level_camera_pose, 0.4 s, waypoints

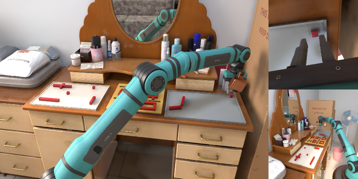R 536 648 1153, 0 100 0, 100 0 -8, 26. Camera 696, -1 48 88, 100 2 0
R634662538500600500600500492026

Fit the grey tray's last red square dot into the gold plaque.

R635667539500600500599500485026
